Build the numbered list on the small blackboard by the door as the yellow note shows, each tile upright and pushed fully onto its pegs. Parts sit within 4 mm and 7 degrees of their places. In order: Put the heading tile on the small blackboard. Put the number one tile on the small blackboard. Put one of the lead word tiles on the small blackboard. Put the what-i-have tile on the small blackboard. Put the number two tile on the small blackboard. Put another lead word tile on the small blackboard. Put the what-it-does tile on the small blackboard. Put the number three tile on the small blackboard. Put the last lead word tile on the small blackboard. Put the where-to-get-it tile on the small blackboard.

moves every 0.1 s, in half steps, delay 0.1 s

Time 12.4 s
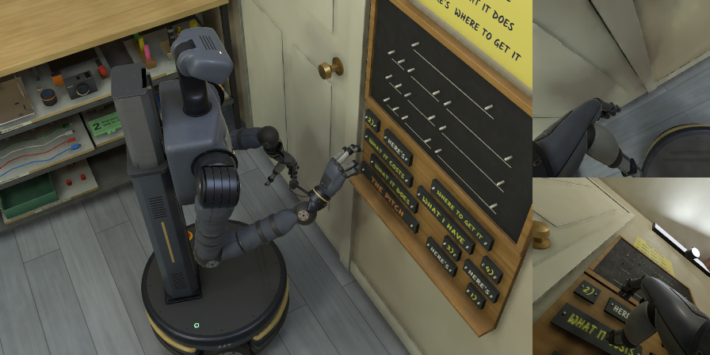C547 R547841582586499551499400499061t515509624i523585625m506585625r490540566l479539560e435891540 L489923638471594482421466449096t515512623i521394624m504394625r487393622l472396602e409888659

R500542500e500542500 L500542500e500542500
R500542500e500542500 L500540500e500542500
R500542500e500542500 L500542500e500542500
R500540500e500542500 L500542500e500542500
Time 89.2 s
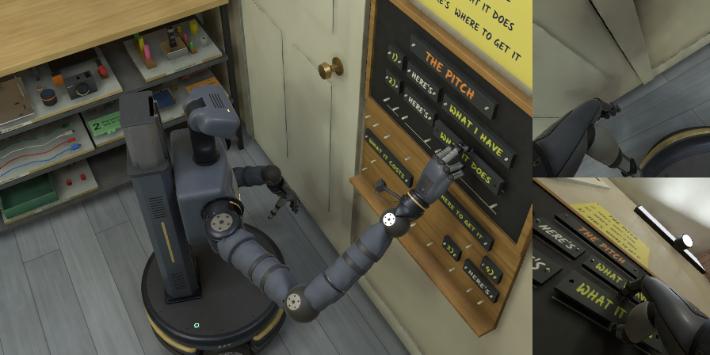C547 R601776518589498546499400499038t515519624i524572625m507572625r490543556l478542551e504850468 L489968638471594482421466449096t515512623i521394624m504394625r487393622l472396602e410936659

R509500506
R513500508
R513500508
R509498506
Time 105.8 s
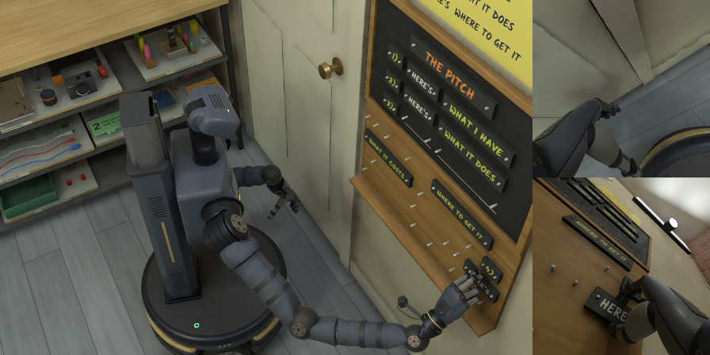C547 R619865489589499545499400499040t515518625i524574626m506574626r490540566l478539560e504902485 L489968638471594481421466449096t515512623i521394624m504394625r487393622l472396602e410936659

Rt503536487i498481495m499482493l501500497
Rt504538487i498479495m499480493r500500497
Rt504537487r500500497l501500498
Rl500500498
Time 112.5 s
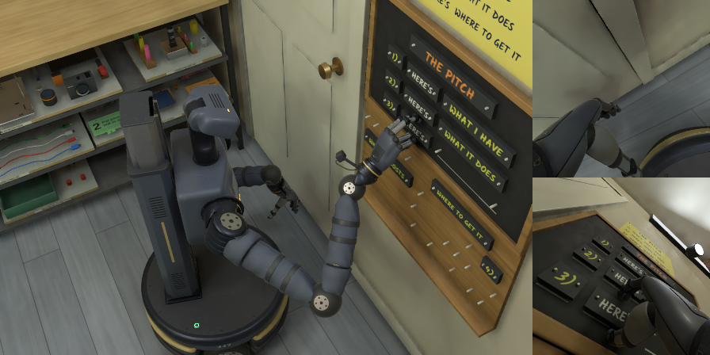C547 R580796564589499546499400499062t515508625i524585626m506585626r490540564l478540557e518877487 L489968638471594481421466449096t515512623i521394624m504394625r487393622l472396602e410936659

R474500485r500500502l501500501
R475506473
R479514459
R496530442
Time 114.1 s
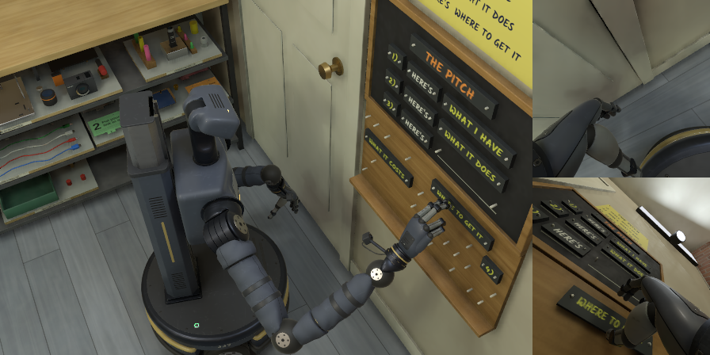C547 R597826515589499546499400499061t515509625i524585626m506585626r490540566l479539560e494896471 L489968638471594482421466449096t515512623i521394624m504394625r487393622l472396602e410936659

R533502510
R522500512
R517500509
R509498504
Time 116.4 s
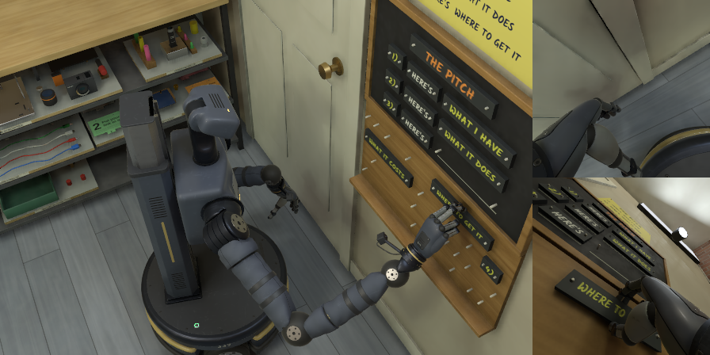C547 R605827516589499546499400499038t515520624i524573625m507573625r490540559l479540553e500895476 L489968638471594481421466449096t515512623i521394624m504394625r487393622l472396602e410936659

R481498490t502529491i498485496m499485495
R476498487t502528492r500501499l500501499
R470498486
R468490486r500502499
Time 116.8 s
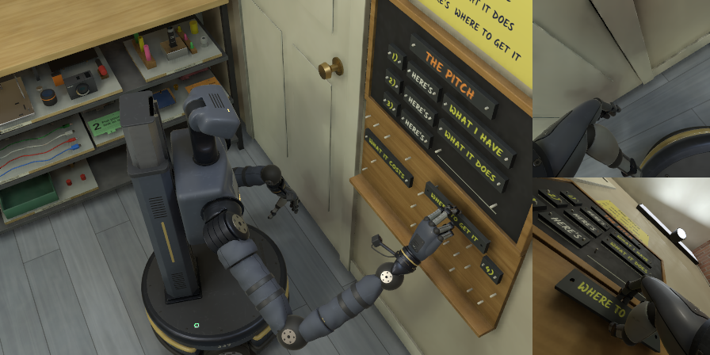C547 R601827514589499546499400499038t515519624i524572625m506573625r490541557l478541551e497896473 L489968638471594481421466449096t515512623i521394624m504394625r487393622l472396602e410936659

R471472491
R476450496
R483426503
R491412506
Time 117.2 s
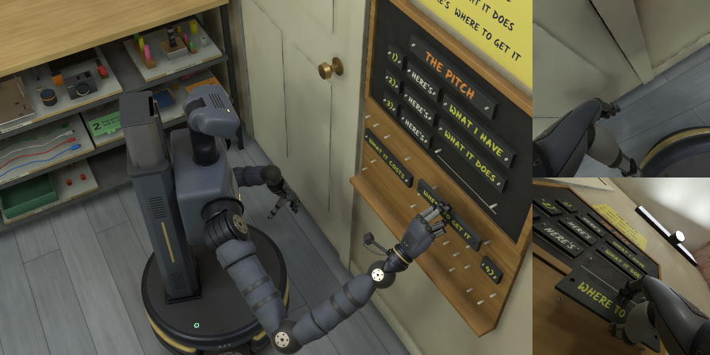C547 R595817512589499546499400499038t515519624i524572625m506572625r490543556l478542551e493889467 L489968638471594482421466449096t515512623i521394624m504394625r487393622l472396602e410936659

R496406511
R502414513
R508428514
R514450513
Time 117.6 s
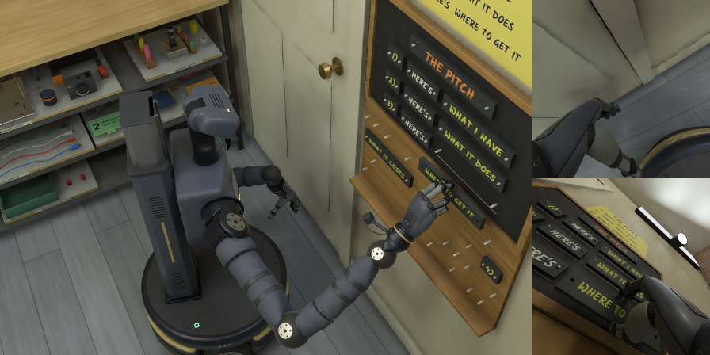C547 R595801515589499546499400499038t515519624i524572625m506572625r490543556l478542551e496876465 L489968638471594482421466449096t515512623i521394624m504394625r487393622l472396602e410936659

R516472511
R515488509
hold
hold
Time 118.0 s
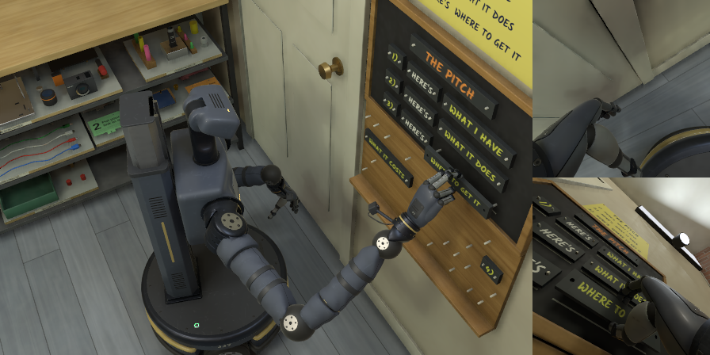C547 R598796517589499546499400499038t515519624i524572625m506572625r490543556l478542551e500869466 L489968638471594482421466449096t515512623i521394624m504394625r487393622l472396602e410936659

hold
hold
R503500505500502500500
R507500505500506500500
R507498505
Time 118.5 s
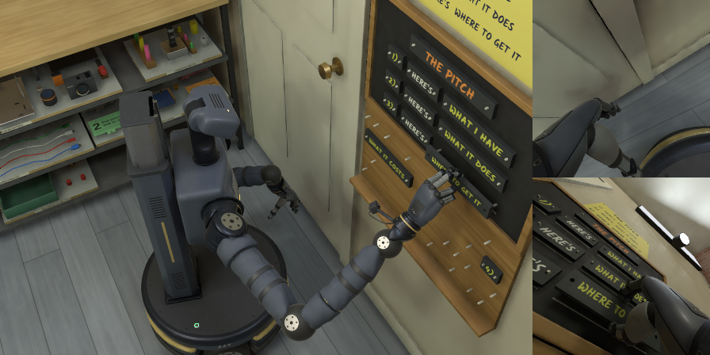C547 R599796517589499545499400499038t515519624i524572625m506572625r490543556l478542551e501870466 L489968638471594482421466449096t515512623i521394624m504394625r487393622l472396602e410936659

R508498503
R508500503
R507500505
hold
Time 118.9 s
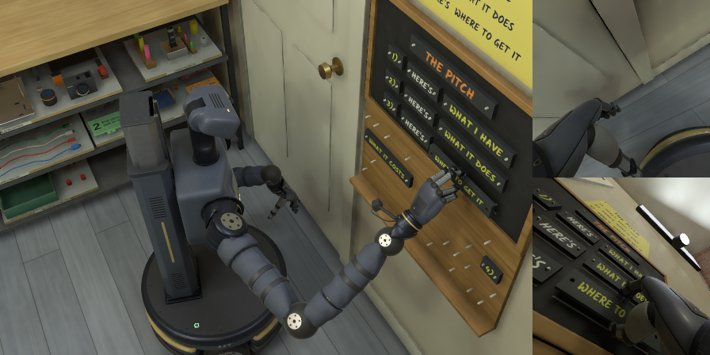C547 R601796518590499543499400499038t515519624i524572625m506572625r490543556l478542551e503870468 L489968638471594482421466449096t515512623i521394624m504394625r487393622l472396602e410936659

hold
hold
R504500503
R509500506
R513500506
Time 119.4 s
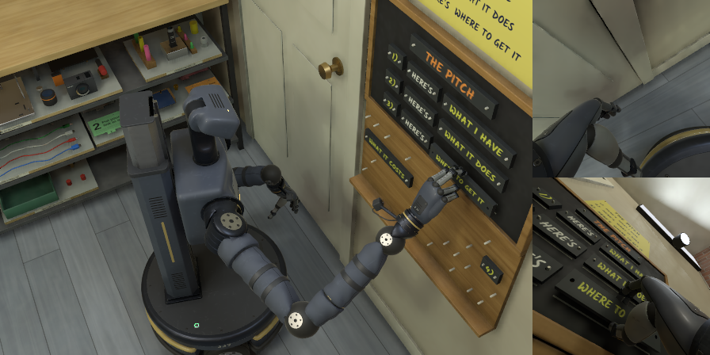C547 R602796519590499543499400499038t515519624i524572625m506572625r490543556l478542551e504870469 L489968638471594482421466449096t515512623i521394624m504394625r487393622l472396602e410936659

R511498506
R509498506
R508500503
R506500503
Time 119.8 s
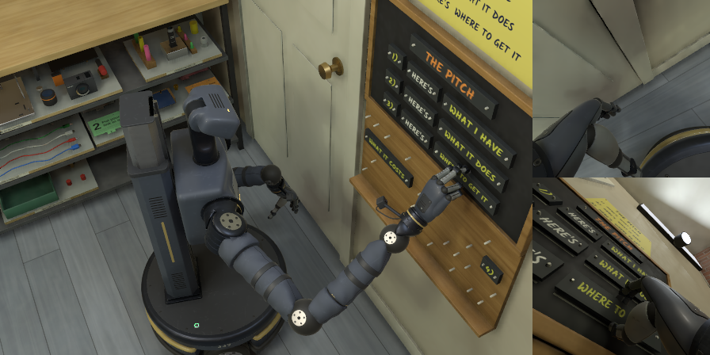C547 R604796520590499543499400499038t515519624i524572625m506572625r490543556l478542551e505870470 L489968638471594482421466449096t515512623i521394624m504394625r487393622l472396602e410936659

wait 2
R500500500t501523495i499489498m500489497
R500502500t500508499i500496499m500496499
R498502500t500499500i500501500m500501500
R498500500t500498500i500502500m500502500
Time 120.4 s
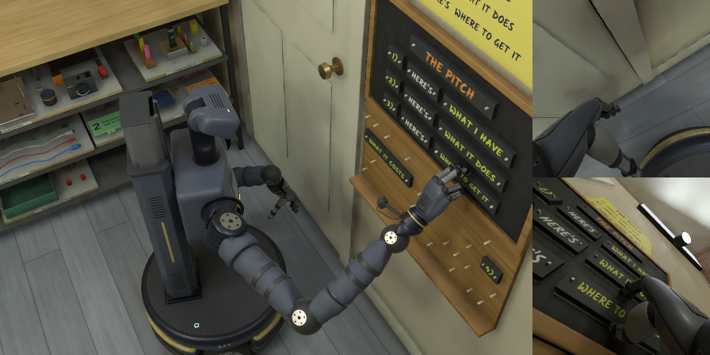C547 R604796520590499543499400499039t515519624i524572625m506572625r490543556l478542551e506870470 L489968638471594482421466449096t515512623i521394624m504394625r487393622l472396602e410936659

R498500500t500497500i500503500m500503500
R498500500t500496500i500504500m500504500
Rt500490500i500511500m500511500r500500503l500498504
Rt500492500i500509500m500509500r500499504l500499503
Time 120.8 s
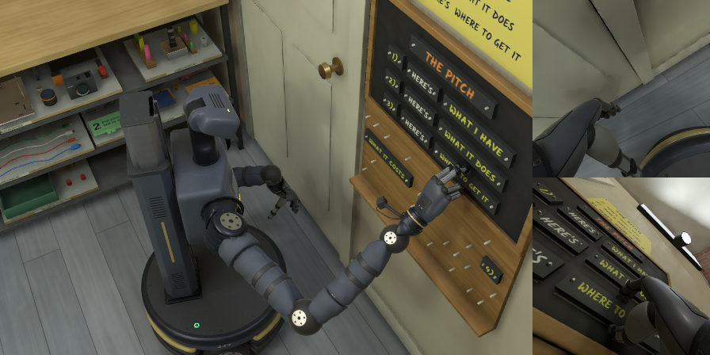C547 R604796520590499543499400499046t515515624i524576625m506576626r490543556l478542551e505870470 L489968638471594481421466449096t515512623i521394624m504394625r487393622l472396602e410936659

Rt500495500r500498507l501498506
Rr500499504
R498500498r499501503l500500503
R494500497t500501500r500500502l500500502
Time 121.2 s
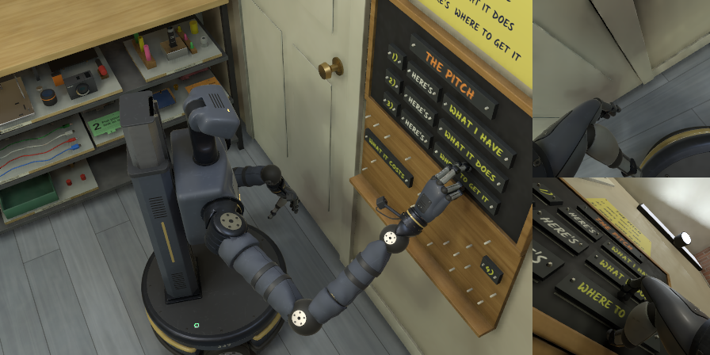C547 R604796520590499543499400499062t515508624i524585625m506585626r490541562l479539557e505870470 L489968638471594481421466449096t515512623i521394624m504394625r487393622l472396602e410936659

R489500494r500500502l500500502
R479498490
R472500487r500499501
R463504479r500499501
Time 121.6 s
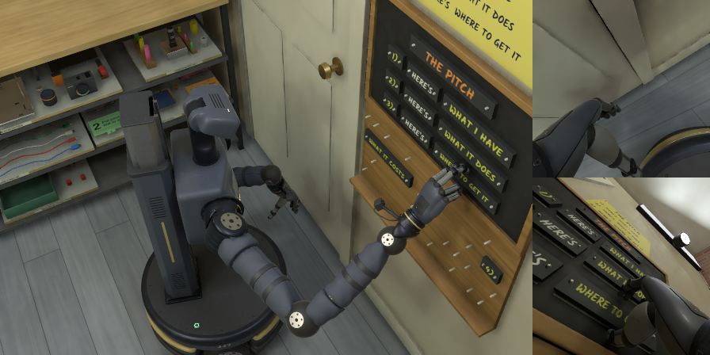C547 R601796518590499543499400499061t515508624i524585625m506585626r490541565l479539559e503870468 L489968638471594481421466449096t515512623i521394624m504394625r487393622l472396602e410936659

R456510472
R451524458r500500501
R451538446
R458552439
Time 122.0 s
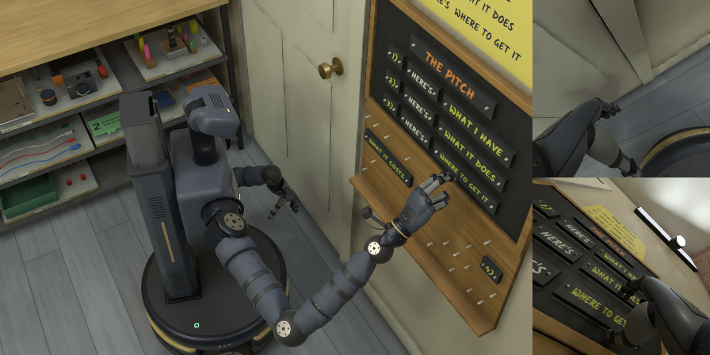C547 R592799512590499543499400499061t515509624i524585625m506585626r490540566l479539559e494873462 L489968638471594481421466449096t515512623i521394624m504394625r487393622l472396602e410936659

R469560439
R479570437e450556495
R485576436e459558503
R493572442e466552508
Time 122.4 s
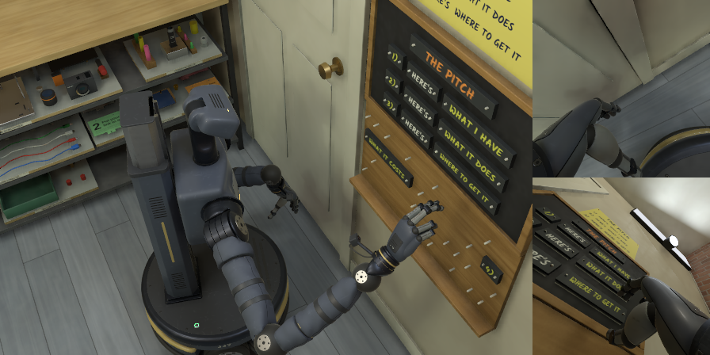C547 R585811499590499543499400499061t515509624i524585625m506585626r490541566l479539559e482883459 L489968638471594481421466449096t515512623i521394624m504394625r487393622l472396602e410936659

R497560451e476540510
R499546463
R500532476
R500516488
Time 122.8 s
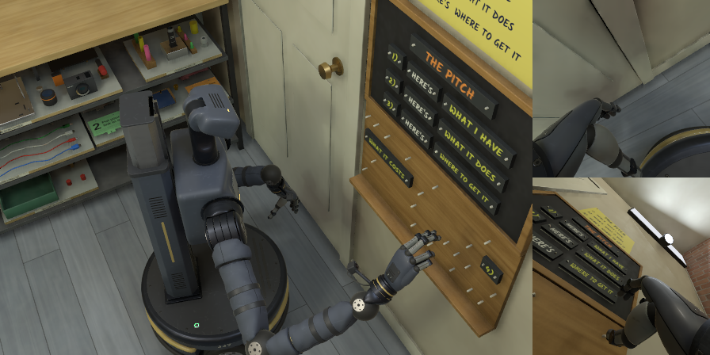C547 R583825488590499543499400499061t515509624i524585625m506585626r490541566l479539559e476893461 L489968638471594481421466449096t515512623i521394624m504394625r487393622l472396602e410936659

hold
hold
hold
hold
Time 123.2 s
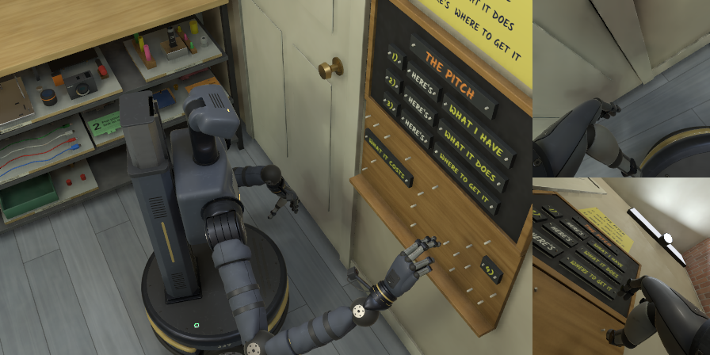C547 R583826487590499543499400499061t515509624i524585625m506585626r490541566l479539559e475893461 L489968638471594482421466449096t515512623i521394624m504394625r487393622l472396602e410936659

hold
hold
hold
R500500500
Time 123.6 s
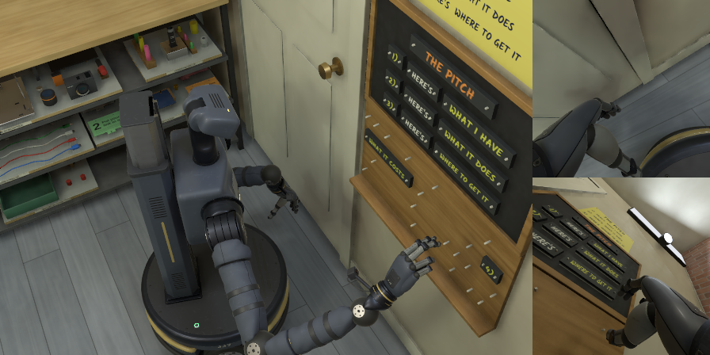C547 R583826487590499543499400499061t515509624i524585625m506585626r490541566l479539559e475893461 L489968638471594482421466449096t515512623i521394624m504394625r487393622l472396602e410936659

hold
hold
hold
hold
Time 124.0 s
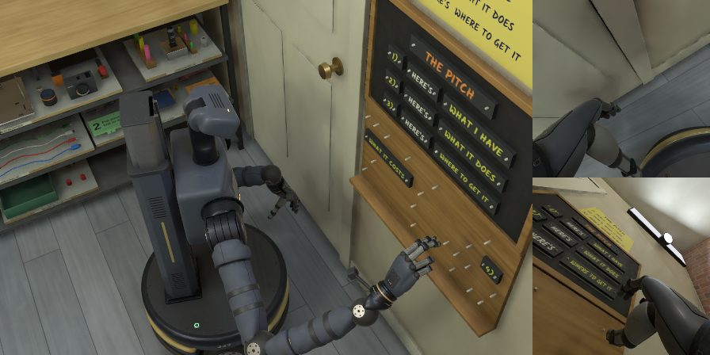C547 R583826487590499543499400499061t515509624i524585625m506585626r490541566l479539559e475893461 L489968638471594482421466449096t515512623i521394624m504394625r487393622l472396602e410936659

done
